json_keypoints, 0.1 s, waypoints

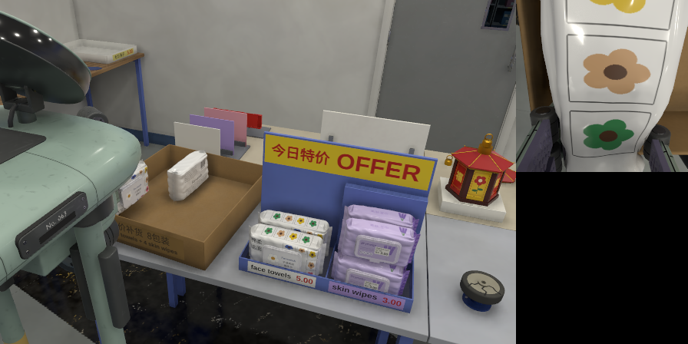R 545 188 875, 1 -3 -100, -6 -100 3, 43. Base. Camera -355 -568 1570, 84 26 -48, 31 -95 3
{"arm": {"points": [543.1, 192.5, 994.9, 546.7, 219.8, 873.9, 542.9, 157.2, 876.0]}, "base": [0.0, 0.0, 0.000]}

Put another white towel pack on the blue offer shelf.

{"arm": {"points": [534.4, 180.3, 1073.7, 542.1, 203.7, 952.9, 534.2, 147.9, 954.8]}, "base": [-0.1, 0.1, 0.000]}
